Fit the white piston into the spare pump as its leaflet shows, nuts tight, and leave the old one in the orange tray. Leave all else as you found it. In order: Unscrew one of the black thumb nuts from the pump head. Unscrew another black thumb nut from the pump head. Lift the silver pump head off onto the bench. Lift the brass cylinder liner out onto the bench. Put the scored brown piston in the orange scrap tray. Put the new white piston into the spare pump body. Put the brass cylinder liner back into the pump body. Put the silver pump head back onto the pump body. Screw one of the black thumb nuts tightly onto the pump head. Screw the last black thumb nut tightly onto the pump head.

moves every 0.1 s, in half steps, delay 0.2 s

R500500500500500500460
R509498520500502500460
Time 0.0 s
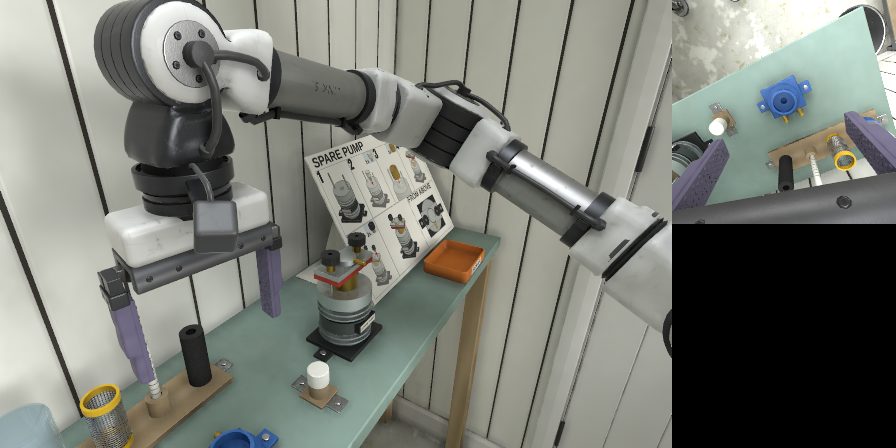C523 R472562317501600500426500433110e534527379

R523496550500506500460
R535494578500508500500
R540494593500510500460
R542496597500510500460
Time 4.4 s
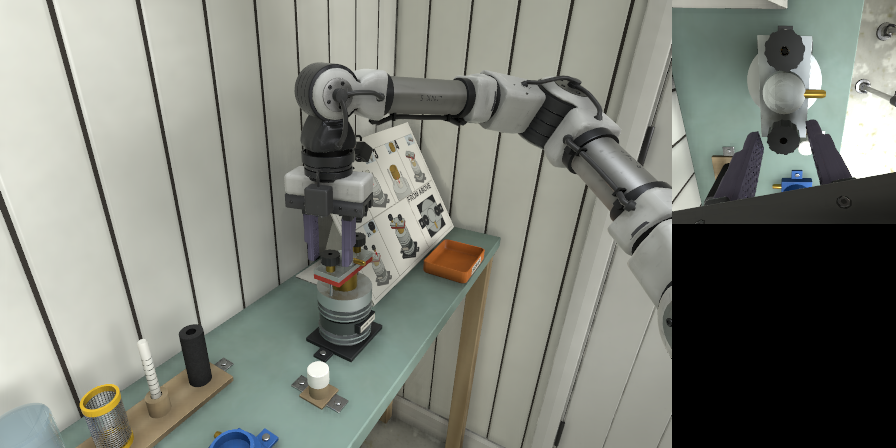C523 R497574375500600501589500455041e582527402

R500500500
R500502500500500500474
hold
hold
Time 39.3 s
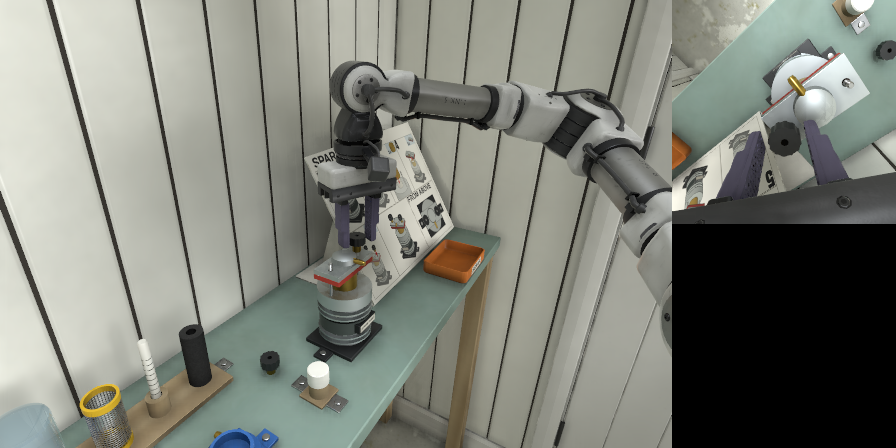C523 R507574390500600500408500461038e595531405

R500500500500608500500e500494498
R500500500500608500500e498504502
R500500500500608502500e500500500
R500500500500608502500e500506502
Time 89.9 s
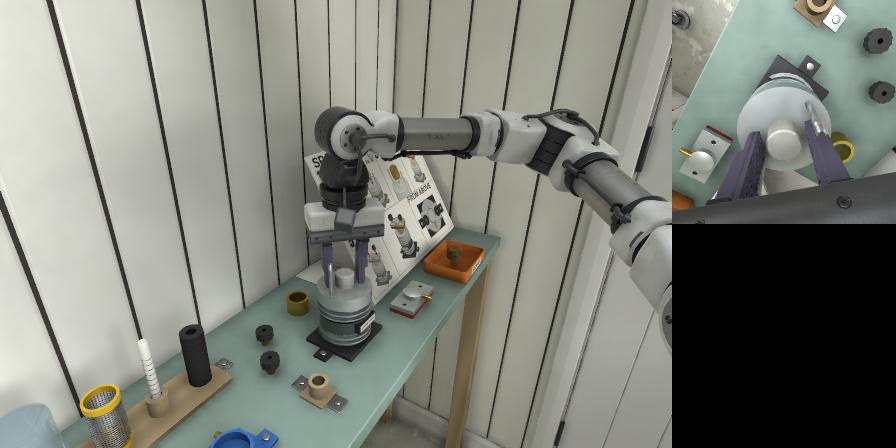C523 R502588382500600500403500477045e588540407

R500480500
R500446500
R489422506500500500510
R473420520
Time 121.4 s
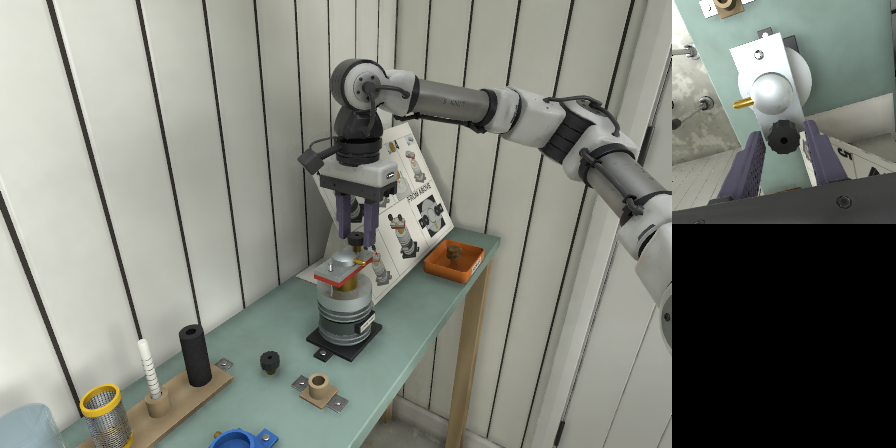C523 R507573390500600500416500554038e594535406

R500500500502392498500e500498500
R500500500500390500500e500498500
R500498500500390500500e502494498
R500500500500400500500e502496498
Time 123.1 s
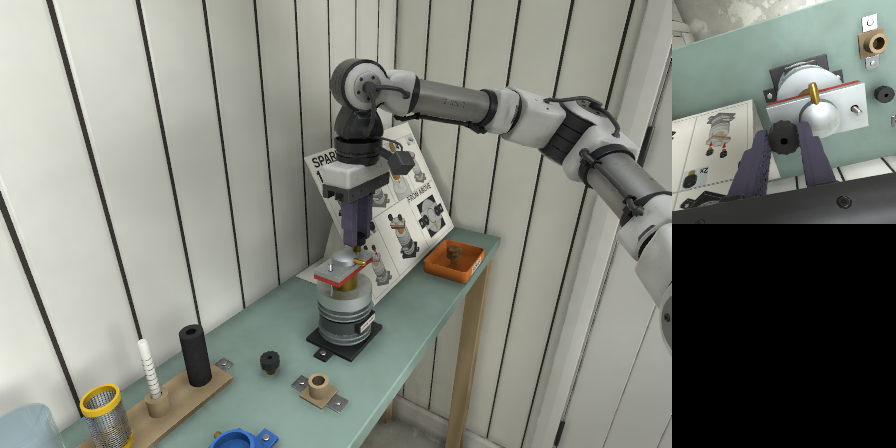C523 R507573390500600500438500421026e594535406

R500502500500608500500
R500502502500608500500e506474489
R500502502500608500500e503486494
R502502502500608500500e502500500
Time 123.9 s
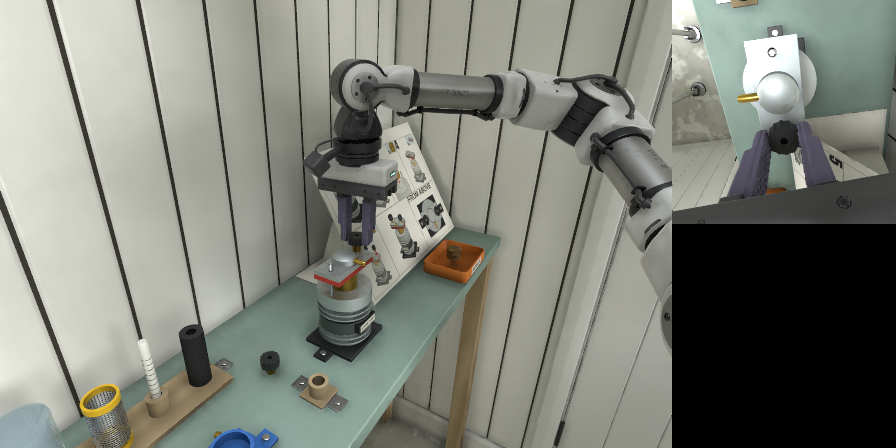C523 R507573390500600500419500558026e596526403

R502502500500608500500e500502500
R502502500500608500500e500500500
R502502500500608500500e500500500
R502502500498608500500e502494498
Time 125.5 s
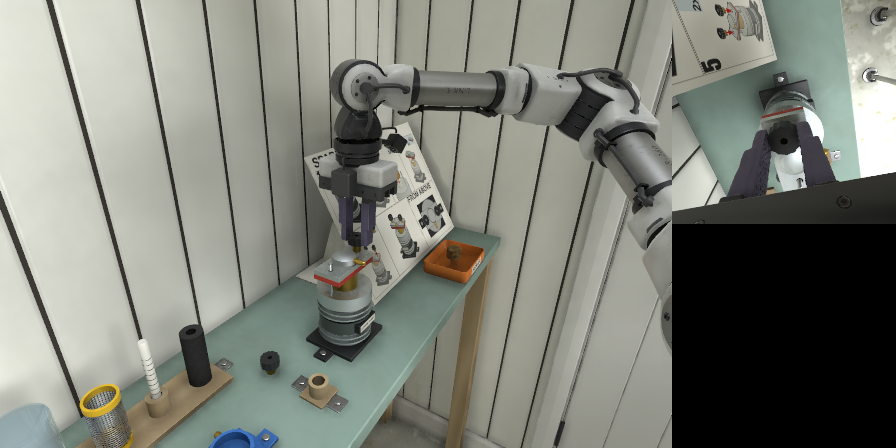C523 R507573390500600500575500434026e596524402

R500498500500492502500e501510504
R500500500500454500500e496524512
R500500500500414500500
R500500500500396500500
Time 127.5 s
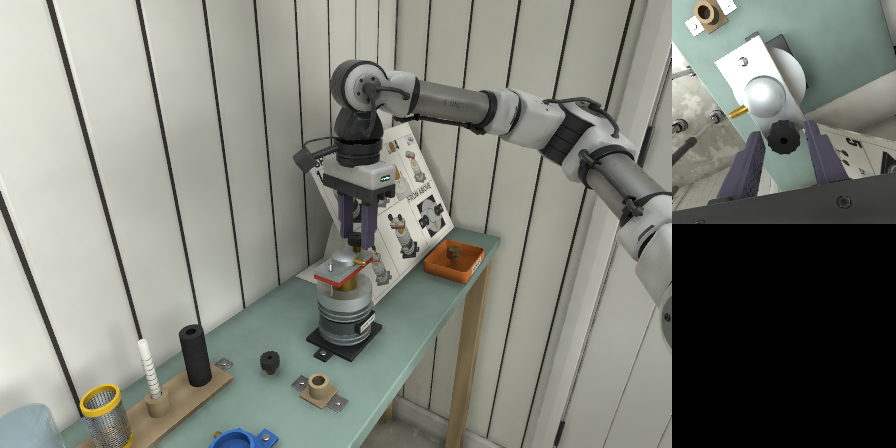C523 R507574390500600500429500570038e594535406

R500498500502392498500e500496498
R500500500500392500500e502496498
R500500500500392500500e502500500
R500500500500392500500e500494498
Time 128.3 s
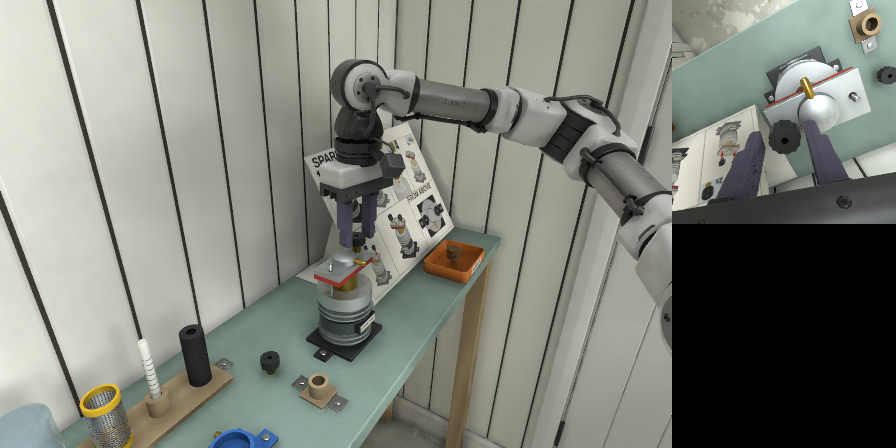C523 R507573390500600500432500426038e594535406

R500500500500500500478
R500500500
hold
hold
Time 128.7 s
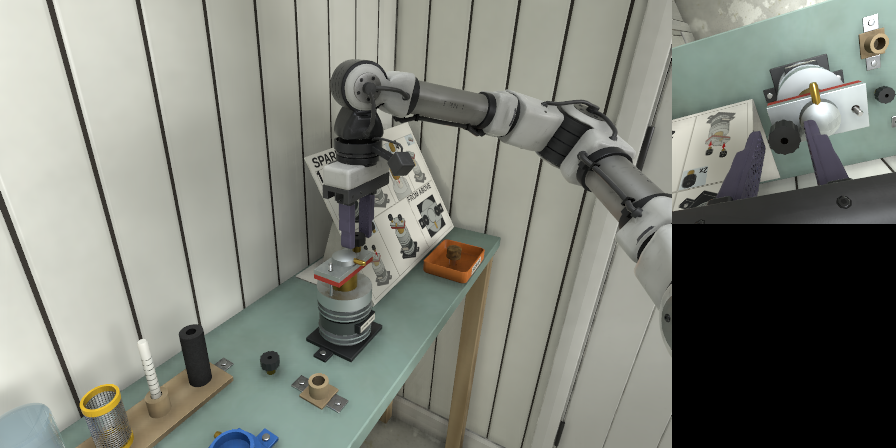C523 R507574390500600500440500420038e593537407

hold
hold
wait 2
R502500500500546500500
R502500500500590500500
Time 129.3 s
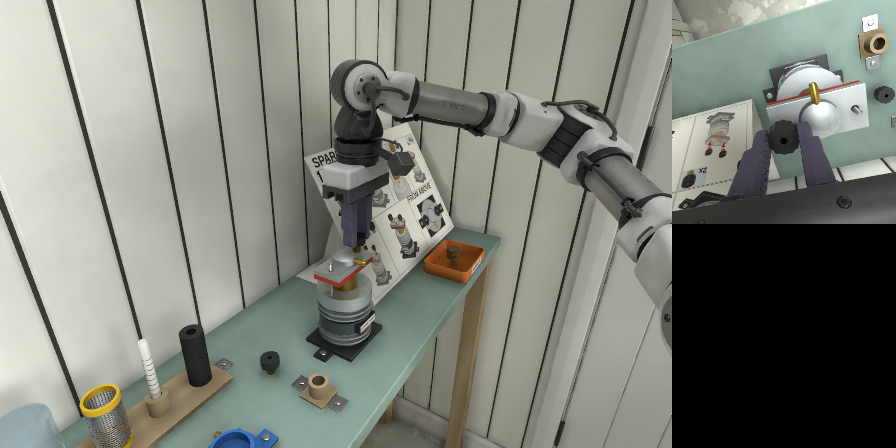C523 R507574390500600500440499420026e593537407

R502500500500608500500
R500500500500610500500e511456483
R500500500500610500500
R502500500500608500500e503484494
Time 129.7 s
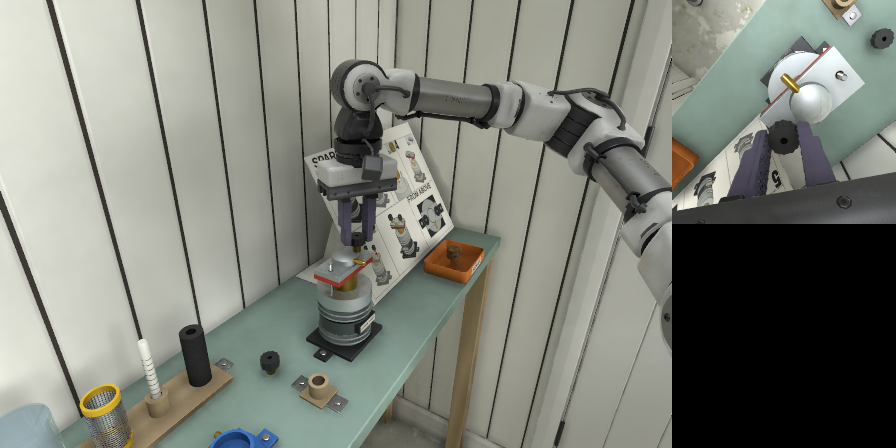C523 R507573390500600500404500471026e595532405

R502500500500608500500
R500500500500608500500e500504502
R500500500500608502500
R500500500500608502500e502508502
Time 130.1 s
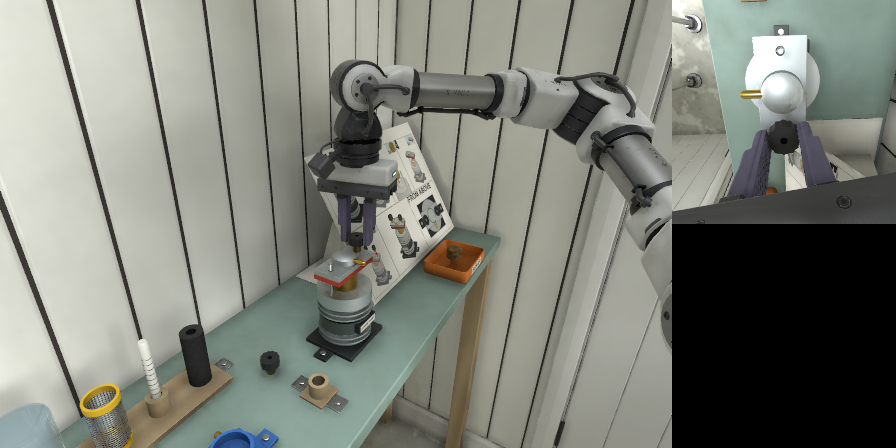C523 R507573390500600500413500550026e596526403

R500500500500610500500e502504502
R500500500500610500500e499508504
R500500500500608502500e502500500
R500500500500608502500e502506502
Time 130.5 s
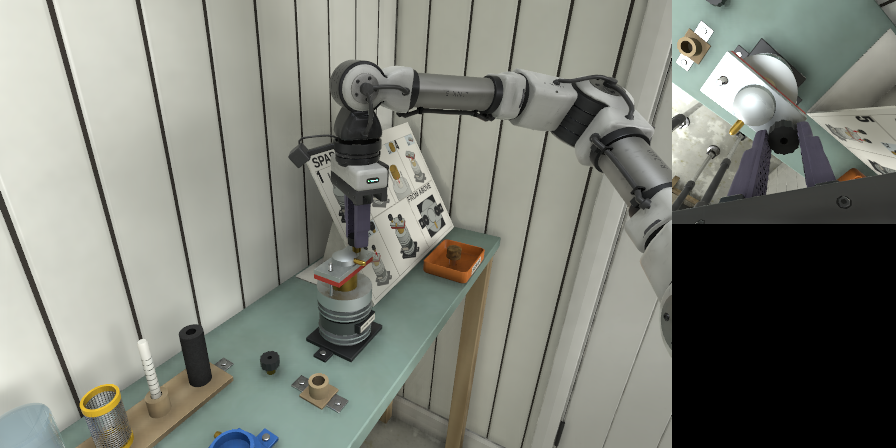C523 R507574390500600500477500597026e596527403

R500500500500608500500e502496498
R500500500500608500500e500496498
R500500500500610500500e502496498
R500500500500610500500e500504502
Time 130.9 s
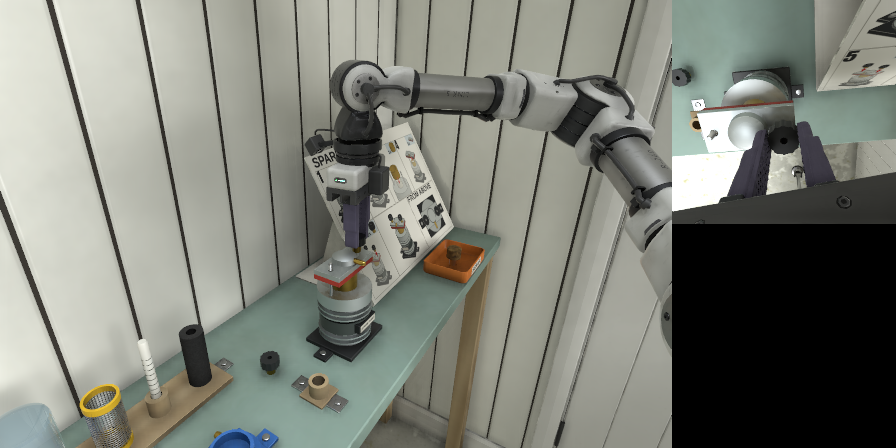C523 R507574390500600500554500584026e596527403

R500500500500608500500e502500500
R500500500500608500500e502500500
R500500500500608502500e502500500
R500500500500608502500e502504502
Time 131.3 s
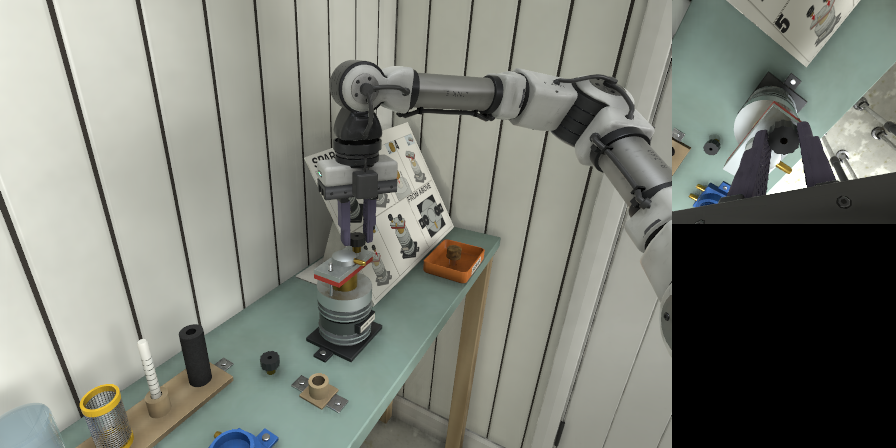C523 R507574390500600500598500518026e596527403

R500500500500610502500e502500500
R500500500500602502500
R502500500500564502500
hold
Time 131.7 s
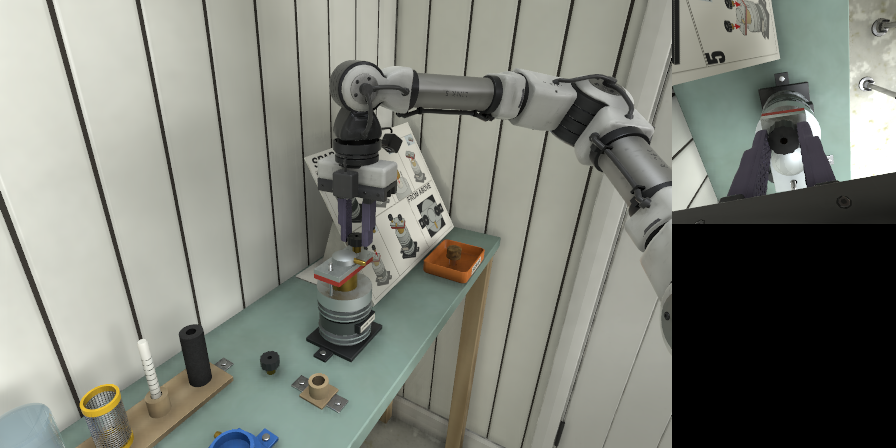C523 R507574390500600500581500441026e596526403

hold
hold
R502500500500500500516
hold
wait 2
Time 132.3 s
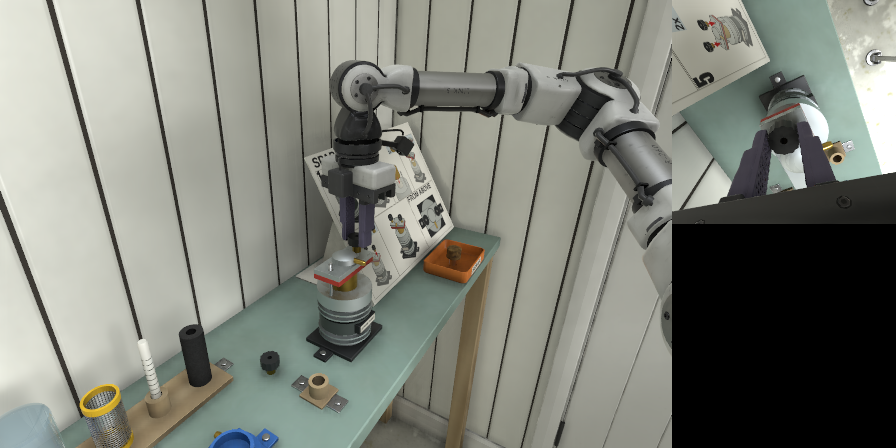C523 R507574390500600500568500427026e596524402

R500500500
hold
R500492500
R500478500
R500476500500474500500
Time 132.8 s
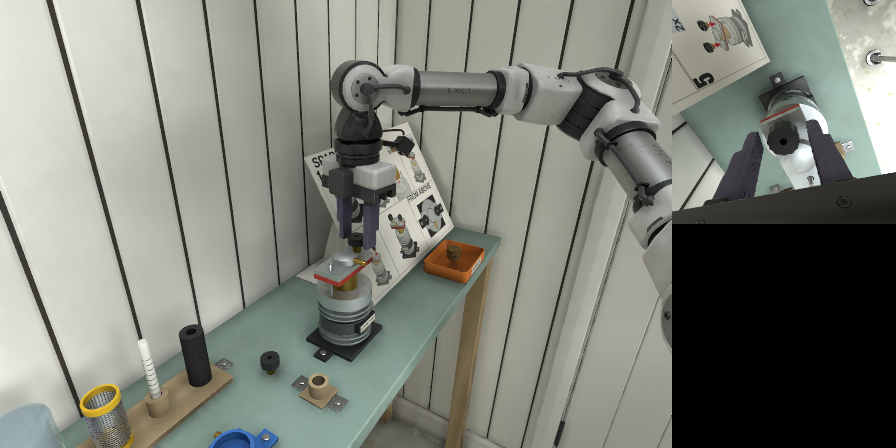C523 R507574390500600500568500427042e596524402

R498488500500430500500
R500498500500400500500e489542519
R500500500500390500500
R500500500502388500500
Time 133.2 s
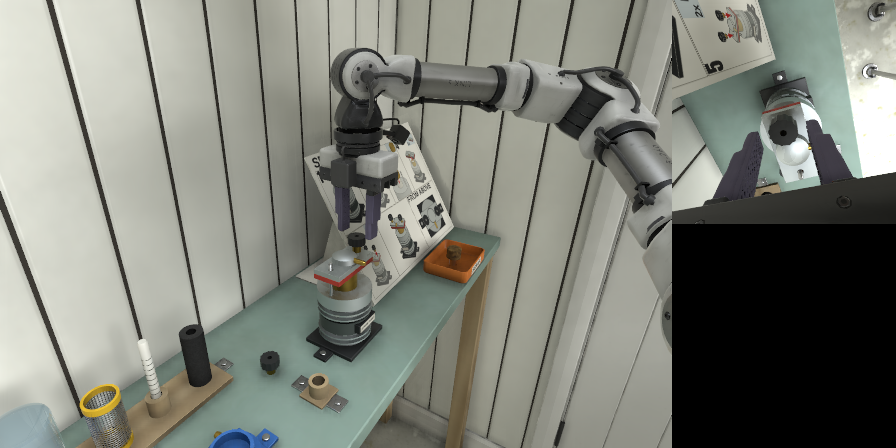C523 R507570390500600500584500445042e596525402

R500500500502390500500
R500500500500390500500e495512503
R500500500500388498500e498506502
R500500500500388500500e500494498
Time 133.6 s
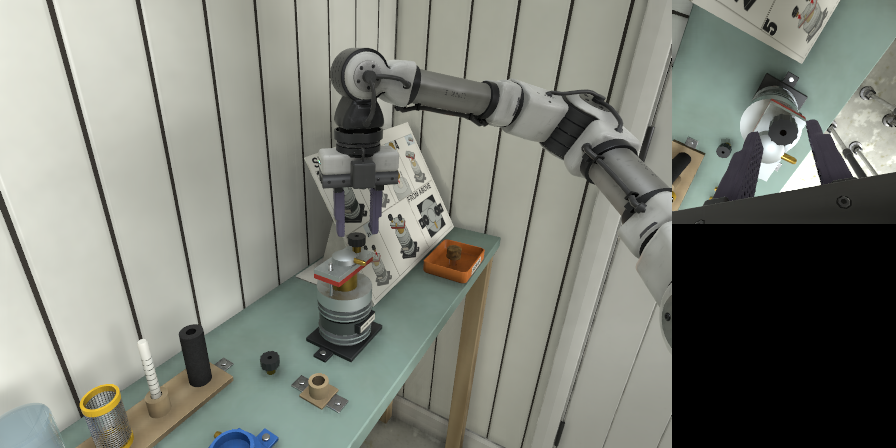C523 R507570390500600500597500524042e594534406

R498500500500388500500
R500500500502390500500e502496498
R500502500500390500500e500500500
R502500500500390500500e503490496
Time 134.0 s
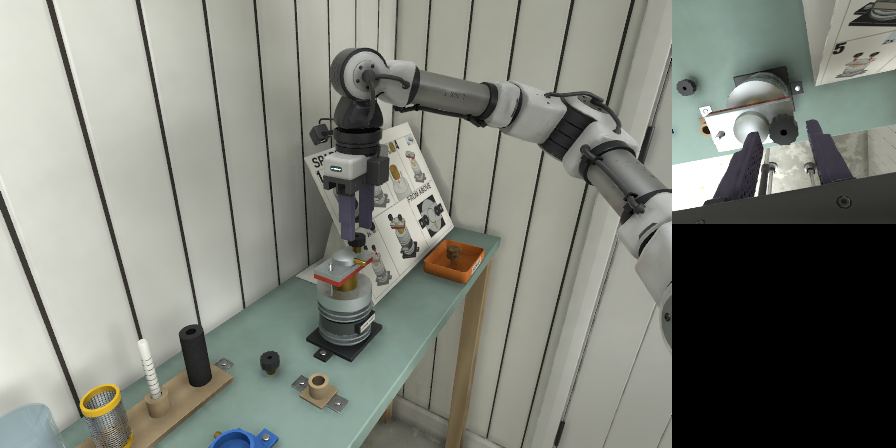C523 R507570390500600500547500588042e593534406

R500500500500388500500
R500500500502388500500e496506501
R500500500500388500500e500496498
R500500500500390498500e502494498
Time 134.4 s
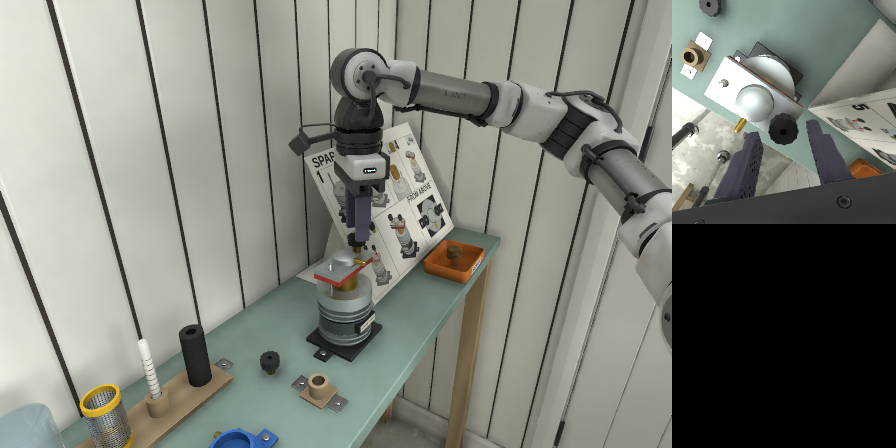C523 R507570390500600500466500594042e593534406

R500500500500390498500e502494498
R495488495500406500500
R484466487500436500500
R471458475500456500500
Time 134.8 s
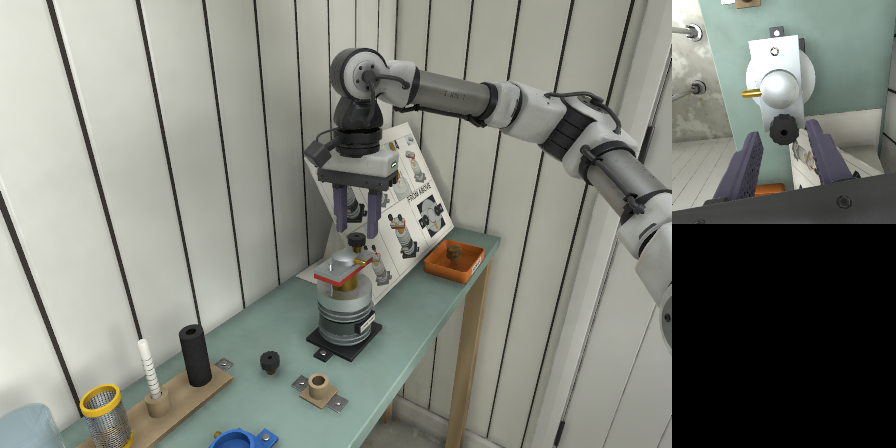C523 R507570390500600500408500538042e593533406

R459468465500464500500
R451484460500466500500
R450496458502466500500
R450506458502464500500
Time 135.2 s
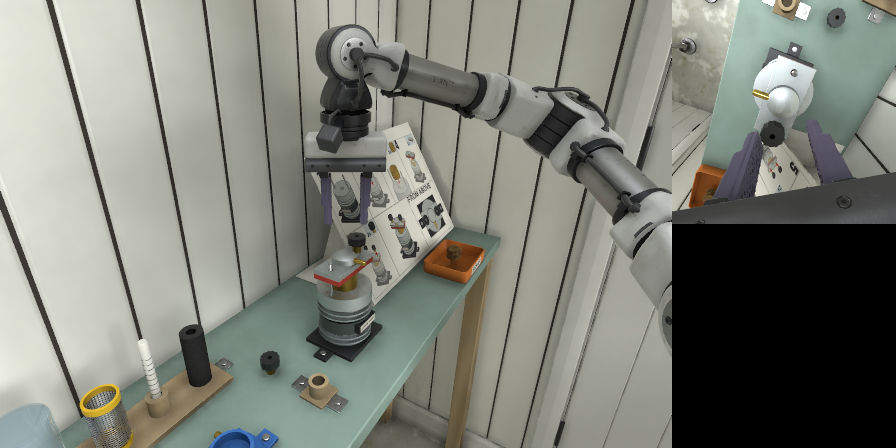C523 R501563385500600500400500499042e585532405

R452516458500464500500
R453524460498466500500
R455532463500466500500
R459540463500464500500e459508490
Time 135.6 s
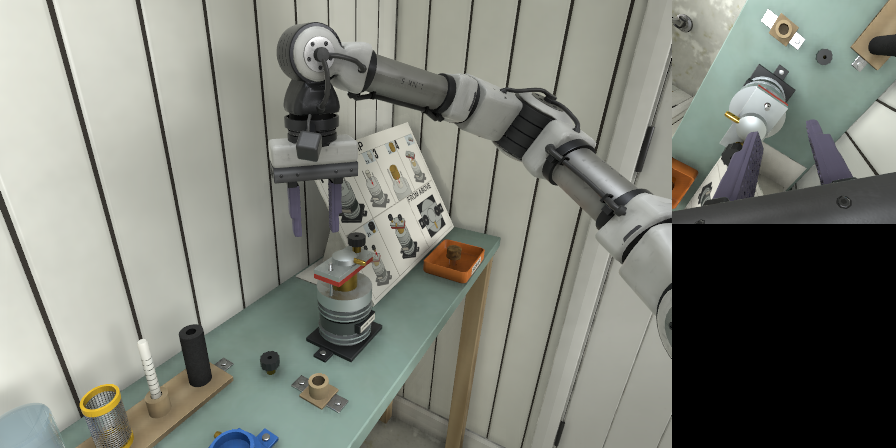C523 R490564376500600500404500473042e572532403

R461544466500464502500e471498490
R466548472500464502500e473504492
R471554477500464500500
R477560480500466500500
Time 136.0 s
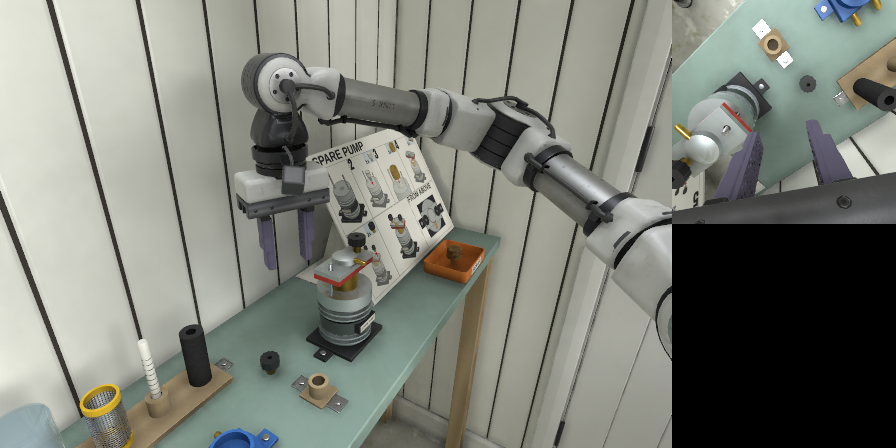C523 R481572368500600500414500448042e563534400

R480562483500466502500
R484562485500464500500
R487564490500464500500
R493564495500466500500
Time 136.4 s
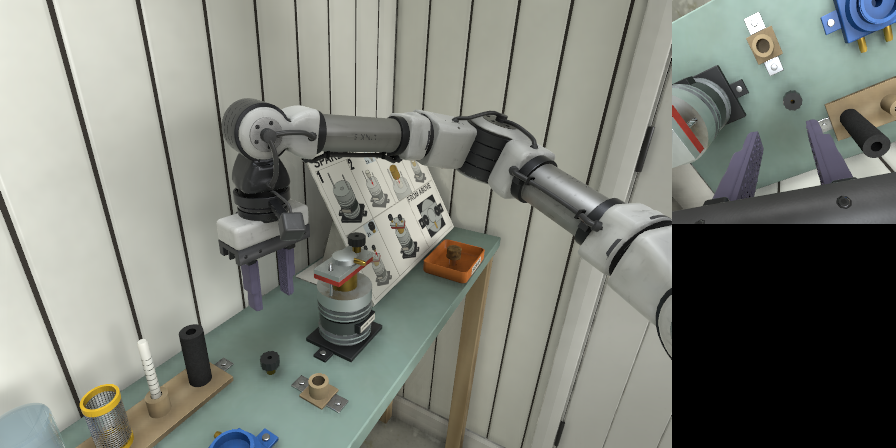C523 R476585363500600500431500428042e557540400

R496562497500468502500
R498546498500476502500
R500522500500488500500
hold
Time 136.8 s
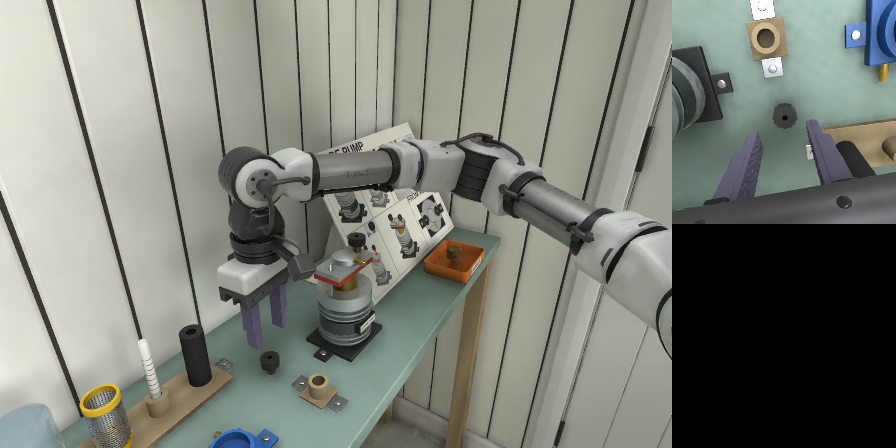C523 R474599361500600500452500412042e555548401

hold
R500522500
R500542500
R500542500
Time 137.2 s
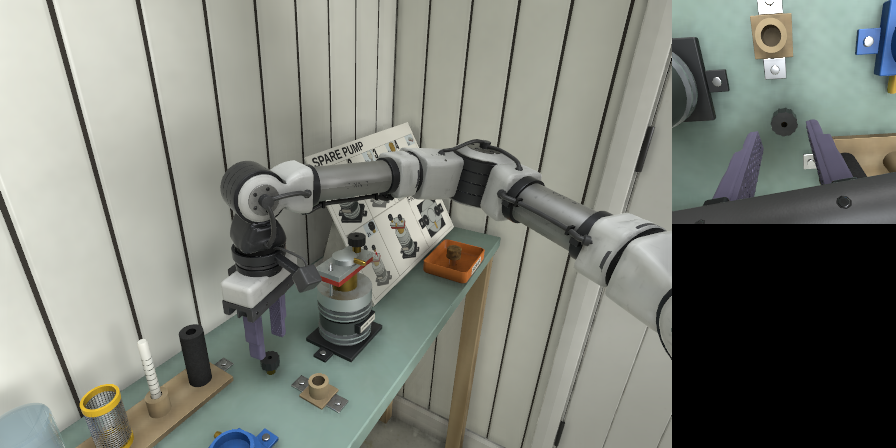C523 R474601361500600500457500410042e555550401

R500530500
R500516500
hold
hold
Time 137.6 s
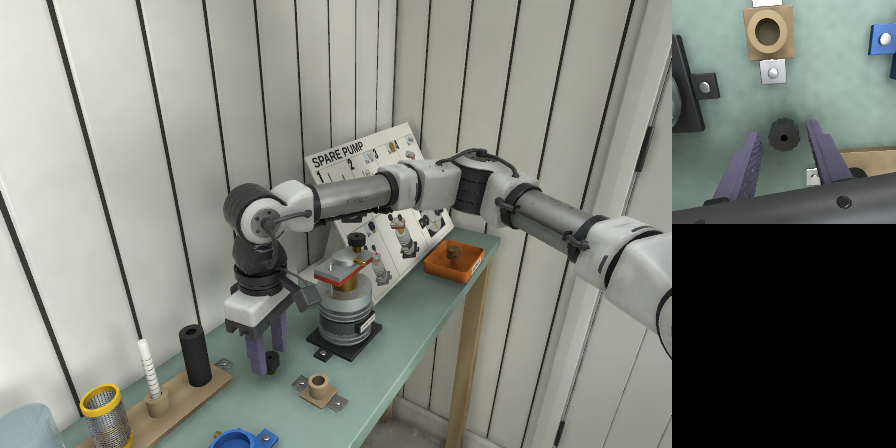C523 R474609361500600500457500410042e555554402

R500500500500500500474
hold
hold
hold
hold
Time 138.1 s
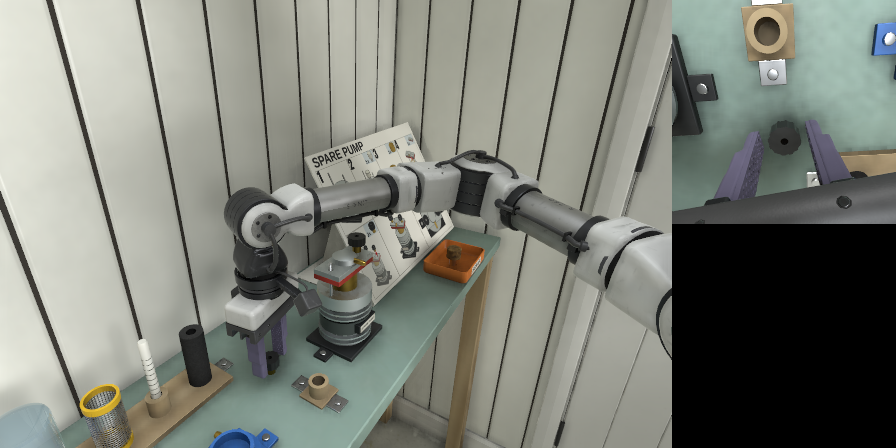C523 R474610361500600500457500410034e555554402

hold
R500486500
R500464500
R502438500
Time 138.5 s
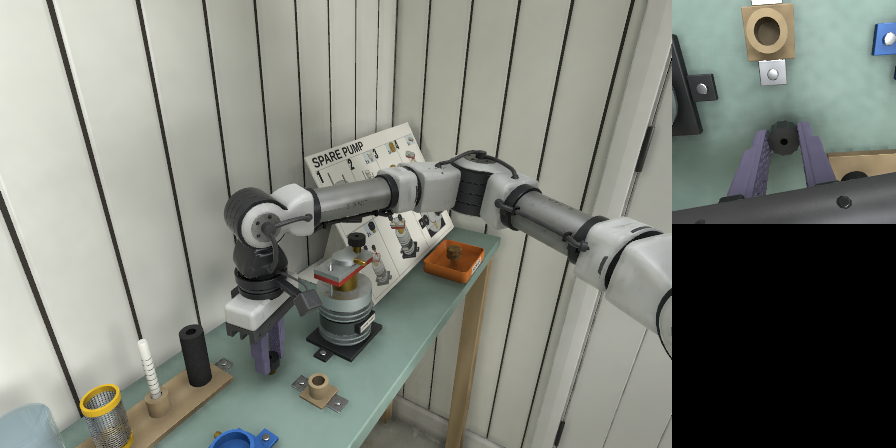C523 R474610361500600500457500410027e555554402

R504416501
R510404503
R513398506
R521398511
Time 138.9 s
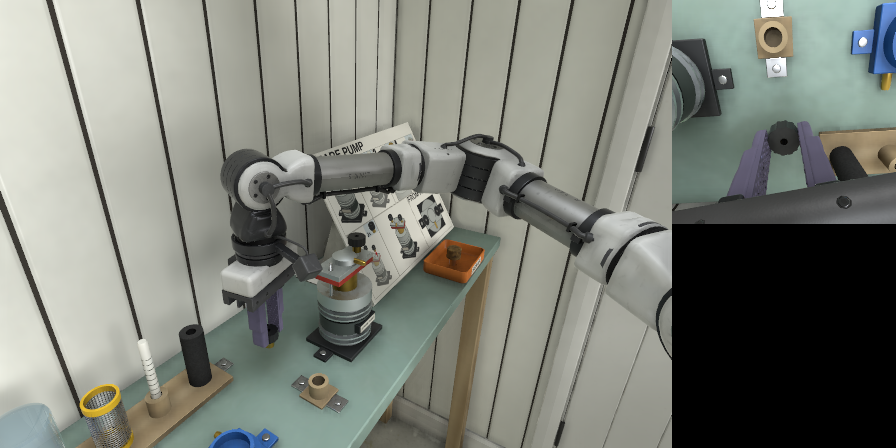C523 R474595362500600500457500410027e556548401

R528400516
R541410524
R556422531
R567450537
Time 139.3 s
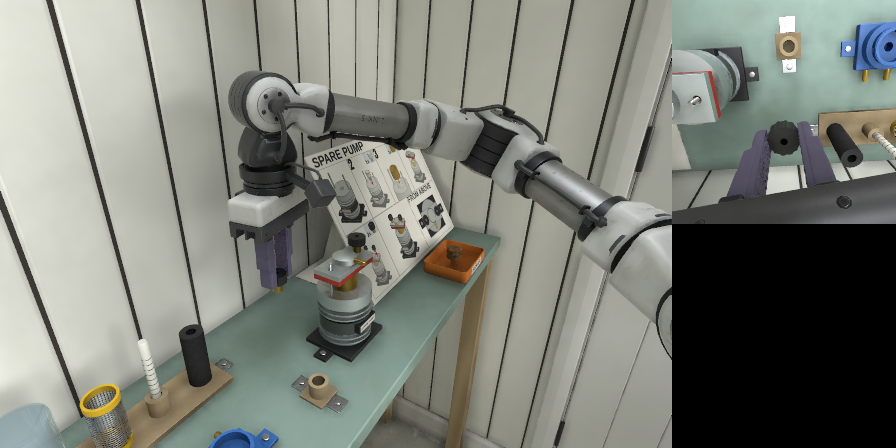C523 R480573365500600500457499410027e560537400

R569486539500502498500e575480514
R556514533e571484511
R533530519e545498509
R515530510
